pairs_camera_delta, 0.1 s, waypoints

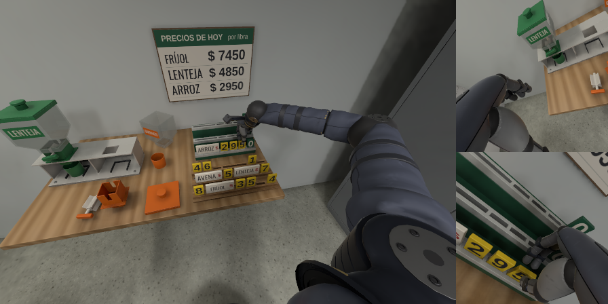R 65 -58 774, 1 74 67, -21 -65 73, 17, tips 15 31 124, 24 63 126, 6 63 126, -10 40 63, -22 39 57. L -533 74 221, 0 76 65, 51 56 -65, 96, tips 15 12 123, 21 -106 124, 4 -106 125, -13 -107 122, -28 -104 102. Base. Head -31 41. Camera 1346, 0 -76 -65

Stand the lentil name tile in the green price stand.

R: position x=+1 y=-9 z=-32 grip=-1 thumb thumb_x=+0 thumb_y=+0 thumb_z=+0 index index_x=+0 index_y=+0 index_z=+0 middle middle_x=+0 middle_y=+0 middle_z=+0 ring ring_x=+0 ring_y=+0 ring_z=+1 little little_x=+0 little_y=+0 little_z=+0 | L: position x=+0 y=+0 z=+0 | base forward=+0 left=+0 turn_left=+0.0 | head pan=+0.6 tilt=-0.1
